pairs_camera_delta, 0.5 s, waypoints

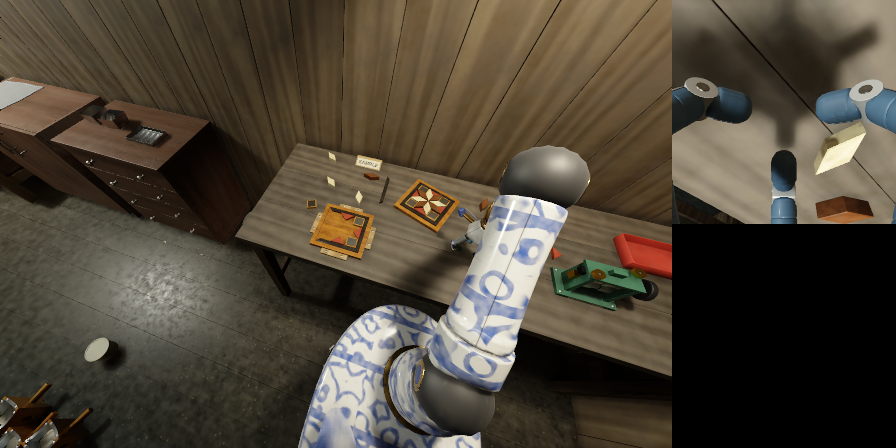R 458 88 820, 0 55 83, 100 -3 1, 44, tips 0 -30 133, 26 15 132, -26 15 132. Base. Camera 1583, 0 -56 -83

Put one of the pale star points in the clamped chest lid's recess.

position x=+85 y=+33 z=-10 rotation rx=-0.4 ry=+2.6 rz=+3.5 grip=+1 thumb thumb_x=+0 thumb_y=+0 thumb_z=+0 index index_x=+0 index_y=+0 index_z=+0 middle middle_x=-1 middle_y=+0 middle_z=+0 | base forward=+0 left=+0 turn_left=+0.0
